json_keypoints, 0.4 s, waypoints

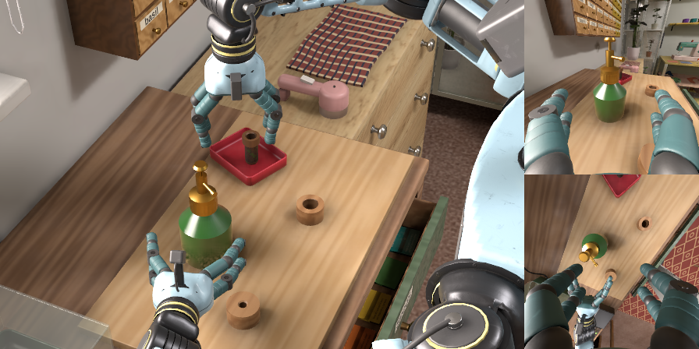R 491 -115 285, 1 0 -100, -88 -48 -1, 76, tips 19 -46 131, 19 46 131, -19 46 131, -19 -46 131. L 511 0 128, 32 -93 -15, -95 -32 0, 112, tips 18 66 131, 19 -66 131, -19 -66 131, -19 66 131. Camera 22 765 1073, 33 -67 -66, -91 -42 -2
{"right": {"points": [490.4, -114.9, 404.8, 532.9, -91.4, 285.1, 449.2, -137.6, 284.5], "thumb": [18.9, -46.0, 130.7], "index": [18.6, 45.9, 130.8], "middle": [-18.6, 46.0, 130.8], "ring": [-18.6, -46.1, 130.7]}, "left": {"points": [472.5, 111.7, 146.5, 448.6, -21.8, 128.0, 573.2, 20.9, 127.9], "thumb": [18.4, 65.9, 131.3], "index": [18.6, -66.3, 131.1], "middle": [-18.6, -66.2, 131.1], "ring": [-18.6, 66.4, 131.4]}}

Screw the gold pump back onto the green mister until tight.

{"done": true}
